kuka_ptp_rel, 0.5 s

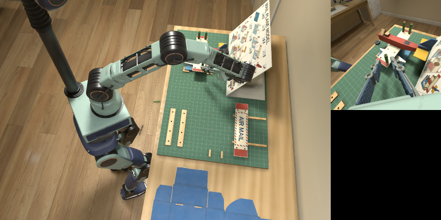R joints 26 48 6 80 38 82 39, 543 -10 995, -11 75 -65, 97 21 8, 32. Torso joints 378. Base. Camera -35 -756 2176, 21 45 -87, 90 -44 -1

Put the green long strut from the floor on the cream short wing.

PTP_REL {A1 -9.28, A2 -23.68, A3 -2.57, A4 24.46, A5 -11.53, A6 -30.81, A7 -10.03}
